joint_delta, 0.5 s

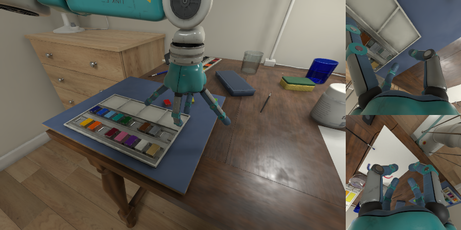R joints 71 77 -59 134 97 -90 -17, 336 -271 209, 1 1 -100, 0 100 1, 34, tips 0 -24 123, 24 0 123, 0 24 123, -24 0 123. L joints 65 44 -71 108 -107 85 81, 411 156 57, 0 0 -100, 99 10 0, 34, tips 0 23 123, 96 0 109, 0 -24 123, -96 0 109. Torso joints 420. Base. Head 29 37. Camera 153 42 266, 70 39 -60, 48 -87 0

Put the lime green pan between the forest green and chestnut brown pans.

R500500500500500500500500t500500500i500500500m500500500r500500500 L575356511131535481321501t500500500i500500500m500500500r500500500 B500500500 E501500
